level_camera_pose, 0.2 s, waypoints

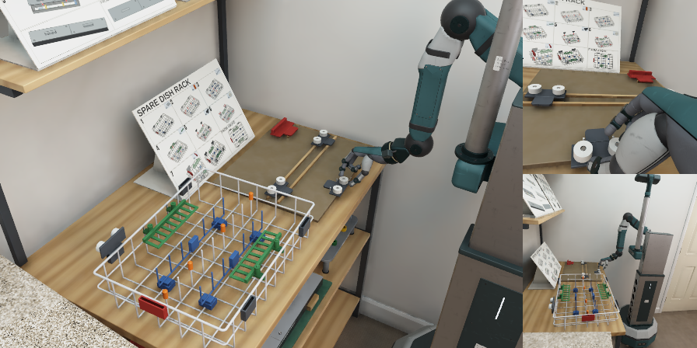R 257 938 1283, -52 83 -20, -50 -10 86, 20, tips 15 22 124, 15 71 125, 7 43 74. Base. Camera 998, 0 58 81, 100 0 0
R564734571448583480450490586020t500500500i500500500m500500500 B500500500

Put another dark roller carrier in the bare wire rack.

R564735571446583487444476579020
